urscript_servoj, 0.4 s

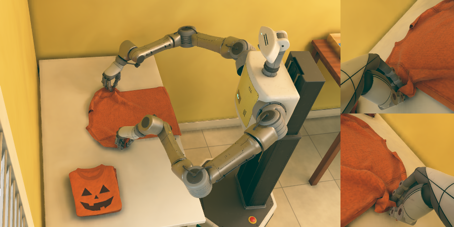R joints 40 60 -41 93 71 -51 -2, 711 -353 798, 3 3 -100, 82 57 4, 6, tips 16 37 134, 25 61 136, 6 57 136, -11 57 132. L joints 58 38 -72 106 31 -67 66, 666 33 799, 4 -1 -100, -94 35 -4, 4, tips 17 -40 134, 25 -61 136, 7 -57 136, -11 -57 131. Torso joints 645. Base. Camera 811 1280 2365, -18 -66 -72, -98 14 12
servoj([0.6996, 1.0437, -0.7184, 1.6221, 1.2471, -0.8916, -0.0310]) # right
rq_move(240) # right
set_thumb([0.016, 0.037, 0.134]) # right
set_index([0.025, 0.061, 0.136]) # right
set_middle([0.006, 0.057, 0.136]) # right
set_ring([-0.011, 0.057, 0.132]) # right
servoj([1.0157, 0.6659, -1.2515, 1.8530, 0.5332, -1.1618, 1.1521]) # left
rq_move(246) # left
set_thumb([0.017, -0.040, 0.134]) # left
set_index([0.025, -0.061, 0.136]) # left
set_middle([0.007, -0.057, 0.136]) # left
set_ring([-0.011, -0.057, 0.131]) # left
set_torso([0.645])
set_base([0.000, 0.000, 0.0000])

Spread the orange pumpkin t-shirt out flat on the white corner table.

servoj([0.6989, 1.0430, -0.7216, 1.6204, 1.2461, -0.8946, -0.0317]) # right
rq_move(254) # right
set_thumb([0.018, 0.046, 0.135]) # right
set_index([0.024, 0.051, 0.135]) # right
set_middle([0.006, 0.051, 0.136]) # right
set_ring([-0.011, 0.052, 0.132]) # right
servoj([1.0171, 0.6640, -1.2524, 1.8509, 0.5362, -1.1634, 1.1508]) # left
rq_move(255) # left
set_thumb([0.018, -0.047, 0.134]) # left
set_index([0.025, -0.053, 0.135]) # left
set_middle([0.007, -0.051, 0.135]) # left
set_ring([-0.011, -0.052, 0.131]) # left
set_base([0.000, 0.000, 0.0001])
